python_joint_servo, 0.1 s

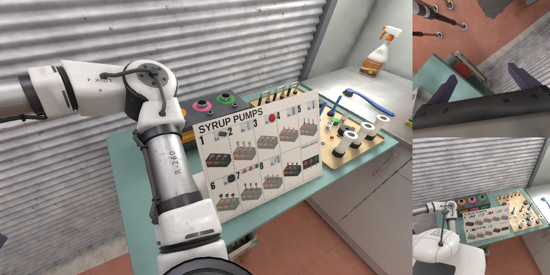R joints -14 110 -71 111 -64 99 -49, 351 401 235, 0 0 -100, 0 100 0, 110. Torso joints 671. Base. Camera 252 2 567, 72 1 -69, 2 -100 0
arm.servo_j([-0.241, 1.921, -1.241, 1.942, -1.122, 1.730, -0.863])
arm.gripper.move(0.110)
torso.move(0.671)
base.move(0.000, 0.000, 0.000)

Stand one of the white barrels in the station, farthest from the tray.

arm.servo_j([-0.242, 1.921, -1.242, 1.940, -1.122, 1.730, -0.863])
base.move(0.009, -0.041, 0.042)
